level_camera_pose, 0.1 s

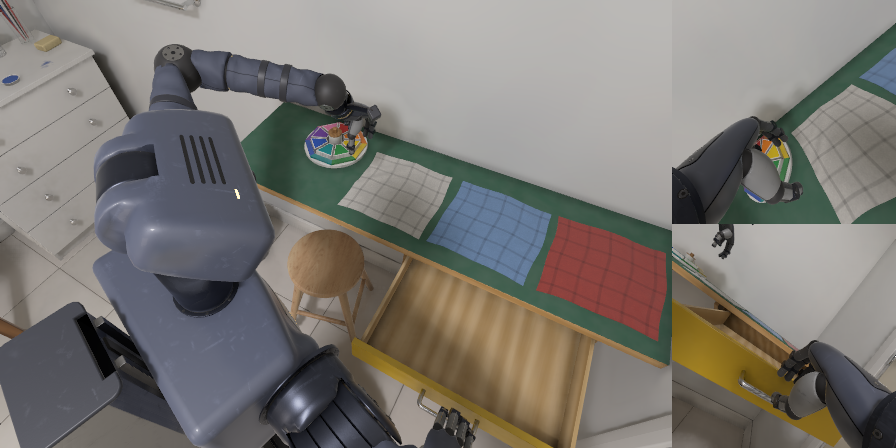R 173 841 127, 35 75 57, 40 -66 63, 24, tips 15 27 124, 21 66 125, 4 66 125, -13 66 121, -27 69 109. L 34 656 764, -1 100 -3, -56 -3 -83, 65, tips 15 -7 124, 23 -87 125, 7 -87 126, -10 -40 66, -22 -39 59. Base. Camera 1643, -4 80 60, 100 5 0
R543710282535575557540434563024t500500500i500500500m500500500r500500500l500500500 L509664441499600497444497417065t500500500i500500500m500500500r500500500l500500500 B500500500

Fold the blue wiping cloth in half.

R547703280538572558540431560025l500501500
